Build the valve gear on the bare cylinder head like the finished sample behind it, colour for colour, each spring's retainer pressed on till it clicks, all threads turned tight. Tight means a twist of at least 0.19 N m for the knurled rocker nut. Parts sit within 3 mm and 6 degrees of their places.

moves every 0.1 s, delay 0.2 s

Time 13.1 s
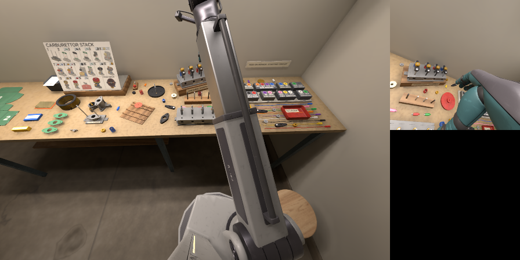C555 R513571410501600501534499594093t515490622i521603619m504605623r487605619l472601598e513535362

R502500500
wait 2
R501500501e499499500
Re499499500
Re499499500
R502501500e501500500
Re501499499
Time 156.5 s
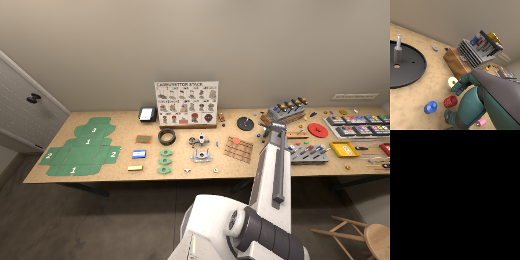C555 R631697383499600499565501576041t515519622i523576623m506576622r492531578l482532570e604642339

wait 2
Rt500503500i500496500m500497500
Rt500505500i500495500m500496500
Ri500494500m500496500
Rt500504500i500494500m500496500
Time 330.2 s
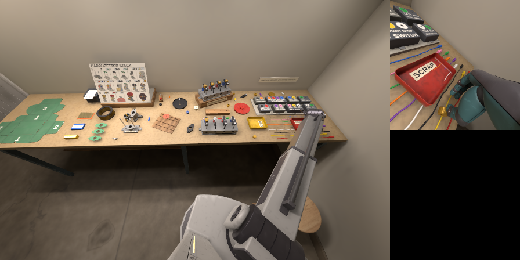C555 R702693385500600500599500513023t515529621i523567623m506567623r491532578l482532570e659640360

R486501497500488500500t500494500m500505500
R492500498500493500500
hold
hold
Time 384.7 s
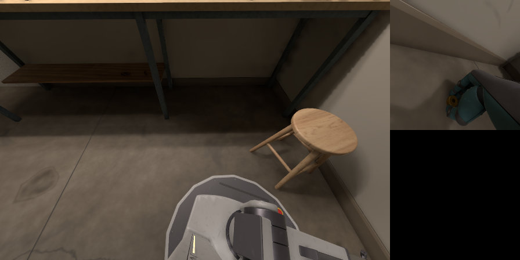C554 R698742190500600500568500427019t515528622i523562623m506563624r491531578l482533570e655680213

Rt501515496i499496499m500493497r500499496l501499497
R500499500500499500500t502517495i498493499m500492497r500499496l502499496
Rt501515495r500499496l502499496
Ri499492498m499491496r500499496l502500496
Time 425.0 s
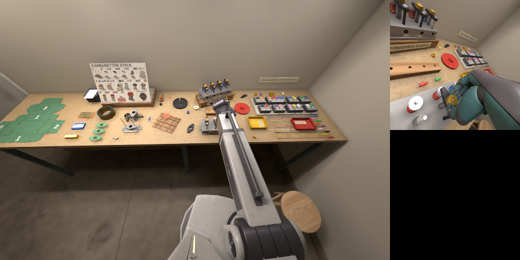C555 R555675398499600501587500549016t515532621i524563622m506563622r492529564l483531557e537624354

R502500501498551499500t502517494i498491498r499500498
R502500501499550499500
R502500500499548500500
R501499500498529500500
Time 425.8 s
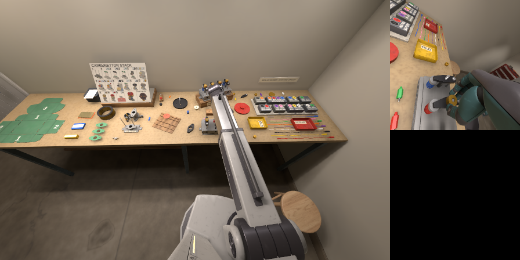C555 R554675398501600500581500442016t515531622i524563622m506562622r492528564l483531556e532624386

R502498500t499500500i500499500m500501500r501500500l501500500
R502498499t500499500i500501500r499500500l500500499
R502498499500497500500i500501500r499500500l499500500
R501498500500479500500t500500499i500501500m500501500l500500501
R501499500500459501500i500502500m500502500l500500501
R501500499501450501500t500499499i500503500m500503500l501500500
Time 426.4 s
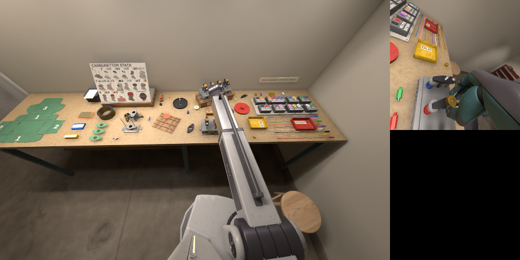C555 R555674398500600500582500443021t515528622i524564622m506563622r491528564l482531556e532624386

R501500500501449500500t500499500i500501500r500500499
R501500500501448500500
R501500500501448501500
R501499500501449501500i500501500m500501500r500500503l500500502
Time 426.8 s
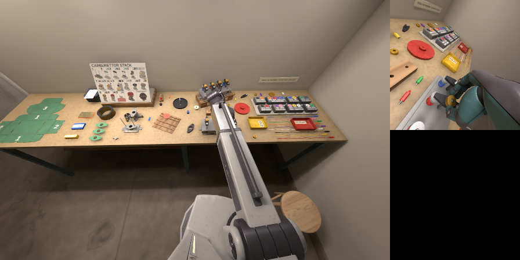C555 R555675398500600499600500508024t515527621i524566623m506566622r491528565l482531556e531624368

R501499500502449500500i500502500m500502500r500499506l500500508
R500500500502449501500i500502500r500502509l500500511
R501500500501449501500i500502500r500502506l500500505
R502499500501449501500r500501504l500500505
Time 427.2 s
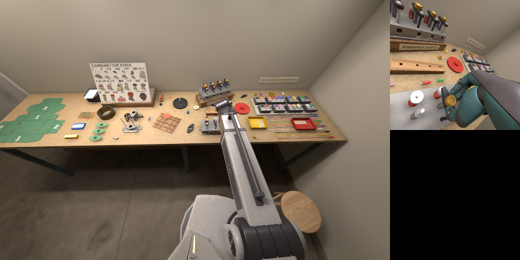C555 R555675398500600499565500576026t515526622i524567623m506568622r492528568l482531559e541623350

R502499501501449501500r500501503l500500504
R501499501502449502500r500501503
R501499501501449502500l500501502
R502499501501448502500r500501501l500501502
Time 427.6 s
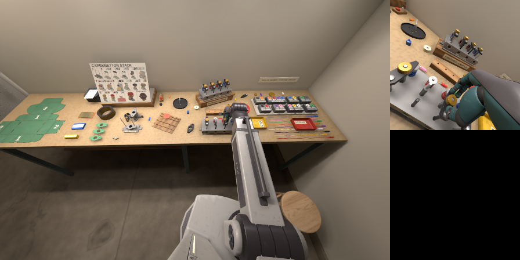C555 R555675398501600499493501600027t515526622i524569623m506569622r492530575l482531567e558623346

R502499501501448502500r500501501
R501499501500449501500l500501502
R501500501500448501500
R502500501500448501500
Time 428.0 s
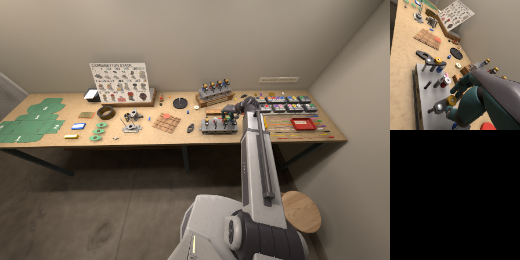C555 R555675398501600500426500567027t515526622i524569623m506569622r492531578l482531569e573624358

R502500501499449501500
R501499501499449501500
R501499501499452501500
R501500501499470501500
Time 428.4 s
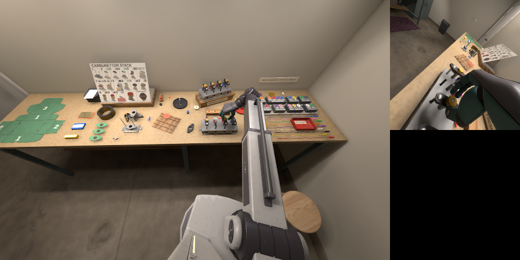C555 R555675398501600501400501495027t515526622i524569623m506569622r492532578l482532570e577624378

R501500501
hold
hold
R500500500t500503500i500499500m500498500
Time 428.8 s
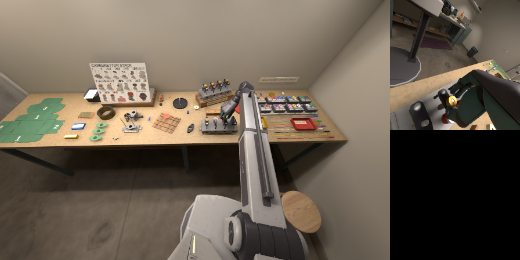C555 R555674398500600500413500451027t515526622i524569623m506569622r492532578l482532570e573624390

R500501500t500504500i500498500m500496500
R500501501500501500500t500504500
R500501501t500499500i500498500m500496500
R500501500500501500500i500498500m500496500
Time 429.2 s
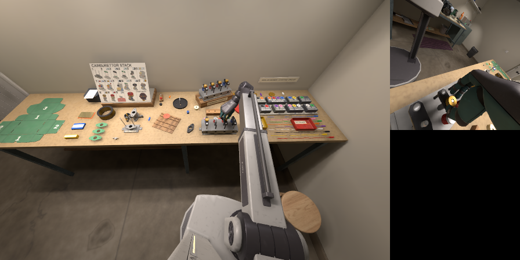C555 R555675398500600500412500452023t515529622i524567623m506566622r492532578l482532570e573624390

Ri500498500
R501500500500501500500i500498500m500496500
R501500500500504500500i500498500m500501500
R501500500500522500500i500497500
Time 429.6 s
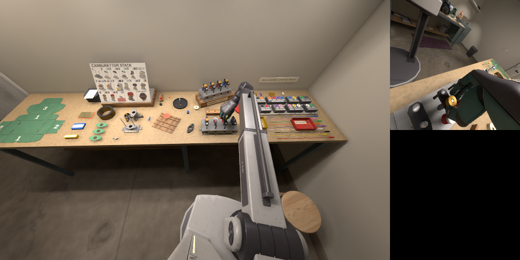C555 R555675398500600500412500453021t515527622i524565623m506562623r492532578l482532570e573625390

R502500500500541500500
R502499499500549500500i500497500
R501499500500550500500t501507498i499499499m500497499r500499499l501500500
R501500500500552500500t501514496i499495499m500493498r500499496l501500497
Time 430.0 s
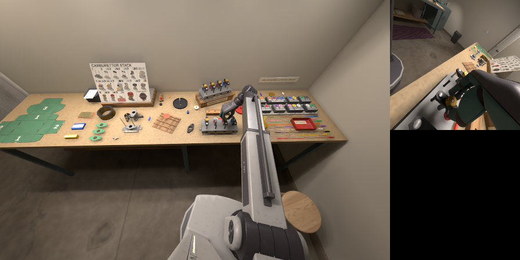C555 R554675398500600500401500484021t515527622i524563623m506564623r492532578l482532570e576624382

R501500500500551500500t502520493i498492497m500490496l502499496
R501500500501551500500r500499496l502499496
R501500499501551499500i499491498r500499496l502499496
R501500499500551499500r500499496l501499496
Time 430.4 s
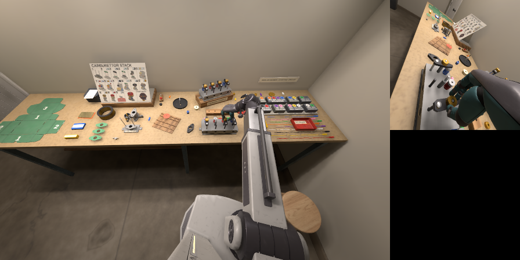C555 R555675398500600499418501557017t514529621i523562623m506562622r492531576l482532568e574624362

R501500500500550499500m499490496r500499496l501499496
R500501499500551499500t503517494r500499496l501499496
R500501499500551499500r500499496
R501501499500551499500r500499496l500500498
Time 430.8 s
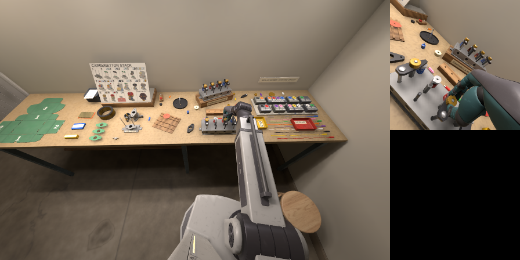C555 R555675398500600499490501600016t514530621i524561623m506562622r492529571l484530562e561624347

R501501499500551499500r500499496l500501499
R500501500500550498500
R500501500499550498500r500500496l500501499
R501500500499551499500
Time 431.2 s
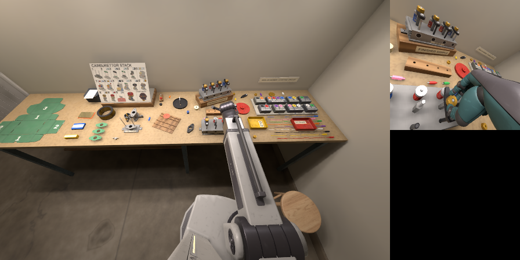C555 R555675398499600500562500578016t514531621i524562623m505562622r492528567l483530558e544624348

R501500500499552499500
R500500500499551499500
R500500500499551500500
R500500500498551500500
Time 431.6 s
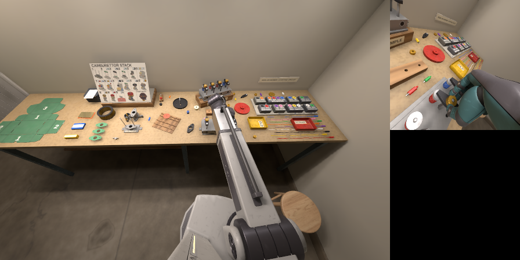C555 R555675398500600501599500513016t515530621i524562623m505562622r492528565l483531557e532624363

R500500500498547500500
R500500500498529500500
hold
R500500500499502500500
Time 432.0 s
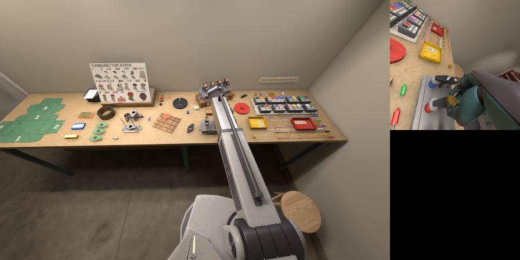C555 R555675398500600501584500445016t515531621i524562623m505562622r492528565l483531557e532624383

hold
hold
R501500500500500500500
hold
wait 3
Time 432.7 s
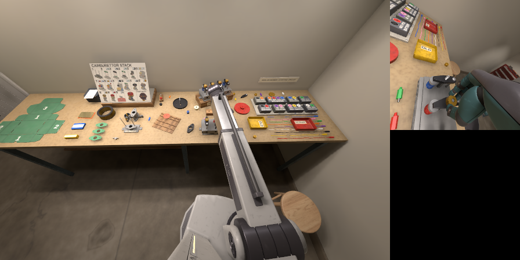C555 R555675398501600500581499442016t515530621i524562623m505562622r492528565l483531557e532625386

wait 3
Rt502516495
R501499500t501508498i499496499m500496498
R500499500500499501500t500500499i500501500m500501500r500501500
R500499500t500499500r500500501
R500498500500497500500r500499500
R501499500500479500500t500499500i499500500m500500499r500500499
R501500500500460501500t500499500i500501500m500501500r500500499
R501500499501451501500t500497500i500503500m500504500
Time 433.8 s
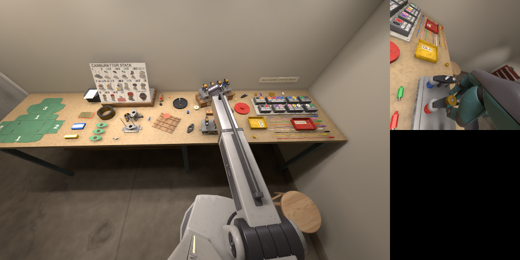C555 R555675398500600500583500444020t515529621i525564623m505564623r492528566l483531557e532624386

R501499500501449500500i500503500
R501499500501449500500t500499500
R501500500501448500500i500502499r500500503l500500504
R502500500501448501500m501501500r499500503l499501509
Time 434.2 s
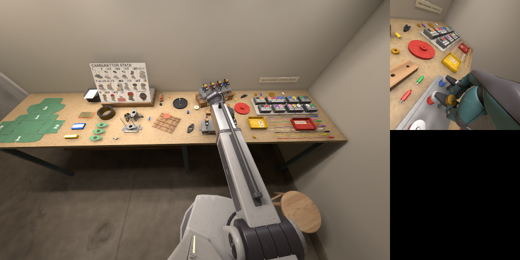C555 R555675398500600500600500499024t515527621i524566623m505566622r493528565l483531557e531624368

R502500500501448501500t500500501i500501500r499502506l499501506
R502500500502450501500r499501506l500500503
R501499500502450501500r500501505l501500505
R501499500501449501500r500501504
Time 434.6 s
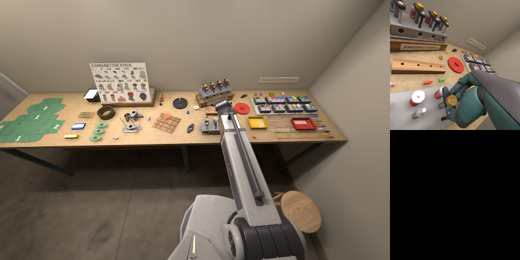C555 R555675398500600499564501577027t515526621i524569623m506568622r492529570l482531563e541624350

R502499500501449501500r500501503l500500504
R503499501502449502500r499501502l500501502
R502499501501448502500r499501502l500501502
R502500501501449501500r500501501
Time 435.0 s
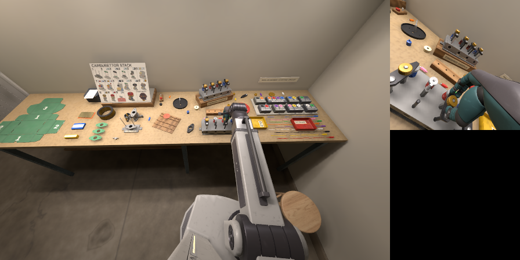C555 R554675398501600499503501600027t515526622i524569623m506569622r492530576l482531567e557623346

R502500501501449501500l500501502
R502499501500449502500
R502499501500448502500
R502500501500448501500
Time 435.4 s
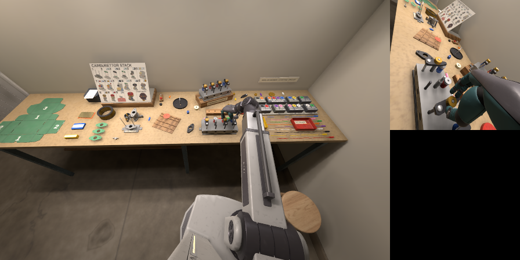C555 R555675398501600500426501567027t515526622i524569623m506569622r491532578l482532570e572624358

R501500500499448500500
R501500500499449500500
R502500501499452501500
R501499501499470501500
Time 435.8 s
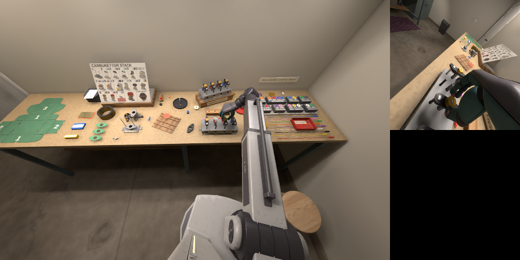C555 R554675398501600501400501495027t515526622i524569623m506569622r492532578l482532570e577624378

hold
R501500500499498500500
hold
hold
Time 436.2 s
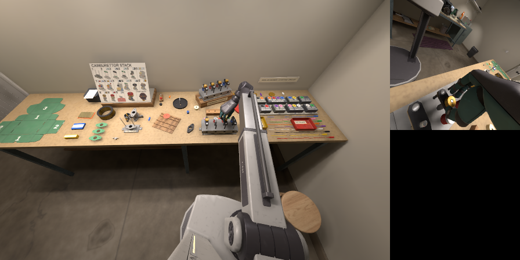C555 R554674398500600500413500451027t515526622i524569623m506569622r492532578l482532570e573623390

R502500500t500502500i499498500m500499500
R502501500500501500500t500505500i499494500m500496501
Rt500505500
R501501500500501500500t500502500i500494499m500495500
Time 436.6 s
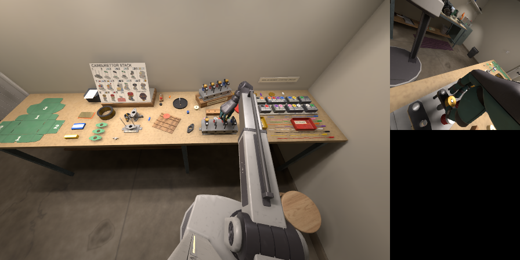C555 R555675398500600500413500451027t515526622i524569623m506569622r492532578l482532570e573624391

R501501500t500500499i500494499m500494500
R501501500500501500500i500499500m500494500
Rt501506498i500499500m500498499
R502500500500504500500t502515496i499495499m500496497r500499496l501500498
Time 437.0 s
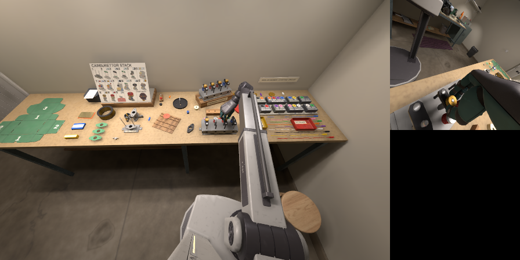C555 R555675398500600500412500452019t515529622i524563623m506563623r492532578l482532570e573625390

R502500500500522500500t502521493i498491497m500492495l502499496
R501500500500541500500t502515496i499493499m500493497r500499496
R501500499500549500500r500499496l502499496
R501500499500550500500t502516495i499491498m499492497r500499496l501499496
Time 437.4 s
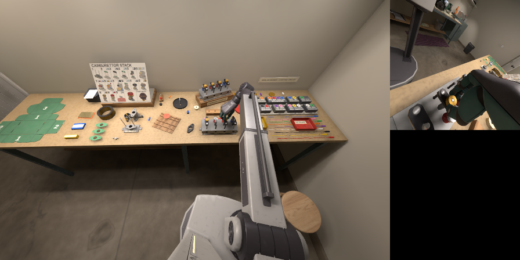C555 R554675398500600500409500459017t515530622i524563623m506563623r492531577l482532569e575624387

R501500500500551500500t503519493m499490496r500499496l501499496
R501500500500551500500t504520493i498491498r500499496l501499496
R501500499501551500500r500499496l501500497
R501501499501550499500r500499496l501500498
